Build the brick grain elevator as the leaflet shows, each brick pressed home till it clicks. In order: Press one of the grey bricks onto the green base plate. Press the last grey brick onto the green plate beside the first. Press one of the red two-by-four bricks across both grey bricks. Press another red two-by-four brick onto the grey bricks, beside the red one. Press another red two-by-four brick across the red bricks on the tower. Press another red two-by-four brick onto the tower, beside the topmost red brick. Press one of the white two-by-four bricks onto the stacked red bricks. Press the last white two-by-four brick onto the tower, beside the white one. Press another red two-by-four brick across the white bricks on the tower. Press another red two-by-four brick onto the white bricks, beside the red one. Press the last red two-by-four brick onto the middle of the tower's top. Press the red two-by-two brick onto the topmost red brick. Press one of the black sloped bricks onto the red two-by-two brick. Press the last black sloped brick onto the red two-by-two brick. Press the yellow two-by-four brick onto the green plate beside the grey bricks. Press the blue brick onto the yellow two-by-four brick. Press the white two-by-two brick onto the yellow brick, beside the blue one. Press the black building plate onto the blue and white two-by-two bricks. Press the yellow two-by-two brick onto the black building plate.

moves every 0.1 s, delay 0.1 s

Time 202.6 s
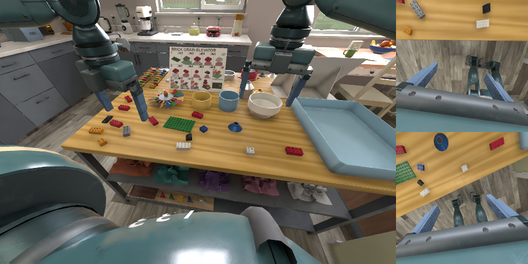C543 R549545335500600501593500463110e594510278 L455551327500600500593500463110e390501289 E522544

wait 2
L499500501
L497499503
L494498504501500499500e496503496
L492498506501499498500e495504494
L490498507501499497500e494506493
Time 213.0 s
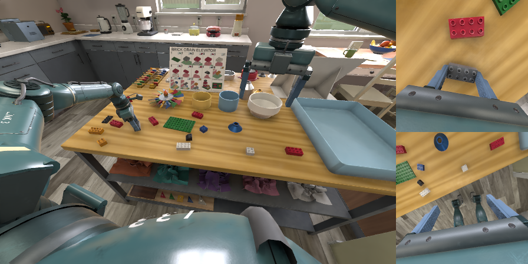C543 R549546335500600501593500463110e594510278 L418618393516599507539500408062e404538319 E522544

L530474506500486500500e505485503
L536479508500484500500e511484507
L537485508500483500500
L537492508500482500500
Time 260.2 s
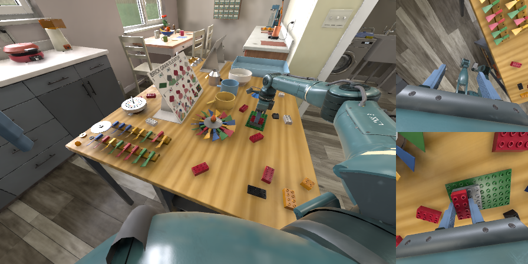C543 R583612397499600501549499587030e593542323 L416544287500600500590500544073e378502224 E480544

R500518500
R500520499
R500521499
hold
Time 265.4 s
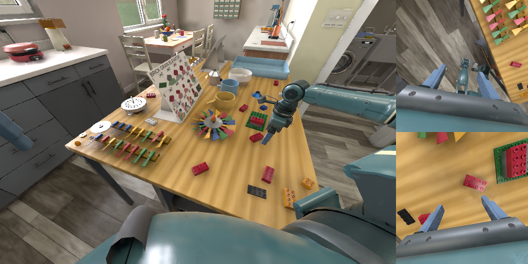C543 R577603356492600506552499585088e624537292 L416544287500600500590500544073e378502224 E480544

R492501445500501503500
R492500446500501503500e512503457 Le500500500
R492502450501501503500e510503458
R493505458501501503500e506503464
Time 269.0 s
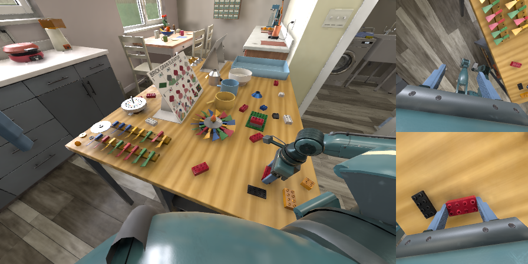C543 R571620320485598510555500583063e631537269 L416544287500600500590500544073e378502224 E480544

R504468521500510499500
R505465529500514499500e499505506
R506469534500517500500
R506477536500518500500
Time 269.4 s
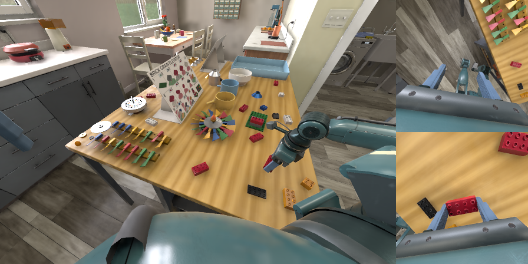C543 R573608328487598511566500575063e631538269 L416544287500600500590500544073e378502224 E480544

R506485537500518500500
R507490537500518500500
R507495537501519500500
R507498537501519500500
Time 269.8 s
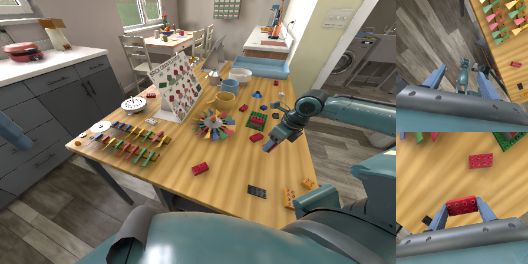C543 R576601343490598514584501555063e629538278 L416544287500600500590500544073e378502224 E480544

R507500536500519499500
R507501536500518499500
R507501537501518500500
R507500537501519500500
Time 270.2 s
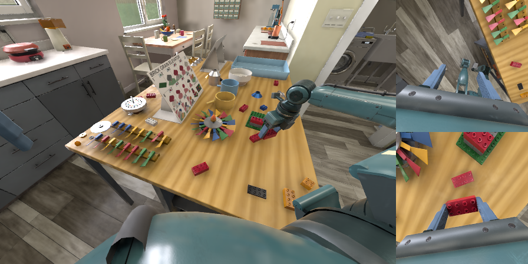C543 R579600358494599516595500530063e625537289 L416544287500600500590500544073e378502224 E480544

R507500536501519500500
R507500536500519499500e485497525
R507500536500519499500e483496526
R507501536501518500500e481497526
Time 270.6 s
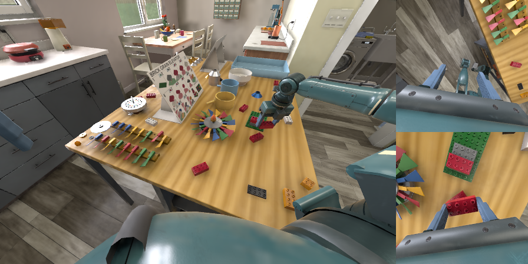C543 R582601374499598517600501502063e619537300 L416544287500600500590500544073e378502224 E480544

R507502537501518500500e480499525
R507503536501519499500e477501526
R507505535500519499500e474502526
R507506534500518500500e471503525
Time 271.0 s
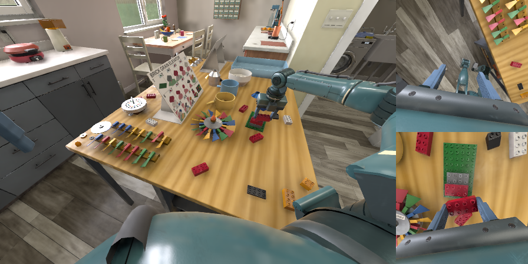C543 R585602389504598517597501475063e610537311 L416544287500600500590500544073e378502224 E480544

R506507528501514500500e475502521
R504507521501510499500e478503516
R503506514501507499500e484505512
R502505509500505500500
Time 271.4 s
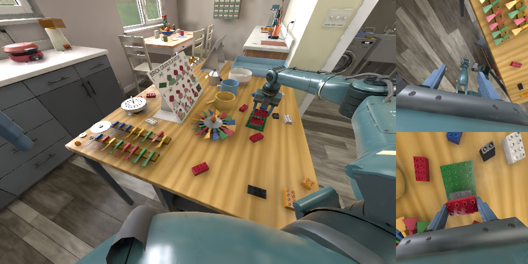C543 R587604401507598516589501455063e599537320 L416544287500600500590500544073e378502224 E480544

hold
R500501501
hold
hold
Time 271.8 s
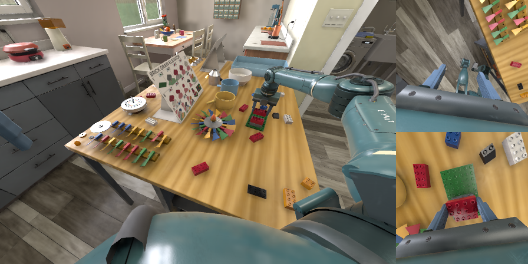C543 R588605403508598516587501451063e596538322 L416543287500600500590500544073e378502224 E480544

hold
R500508499
R499516497499501500500
R499518497
R499513498
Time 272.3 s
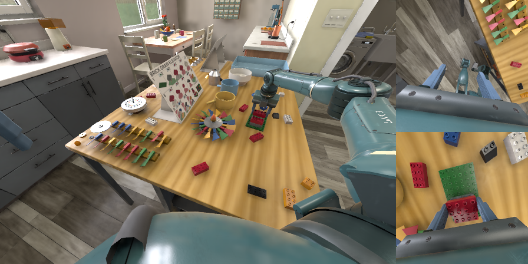C543 R587608403508598515587500451063e595540322 L416543287500600500590500544073e378502224 E480544

R500508499
R500504499
R499502500
hold
